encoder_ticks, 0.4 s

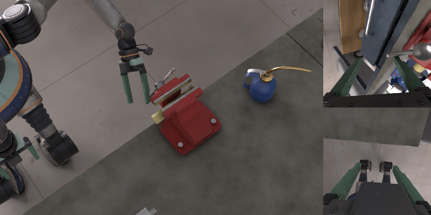R joints 115 9 -90 82 -66 97 -106, 410 8 999, 0 0 -100, 0 -100 0, 80. L joints 111 127 -129 118 109 -34 -104, 345 430 790, 74 -33 -59, 67 38 64, 80. Torso joints 237. Camera 1016 76 2232, -37 25 -90, 60 80 -3
3354,2150,1019,2982,1296,3146,847,80,3315,3492,581,3389,3293,1665,863,80,237

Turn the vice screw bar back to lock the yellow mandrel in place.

3355,2148,1019,2979,1296,3147,846,80,3437,3476,553,3151,3419,1506,671,80,236
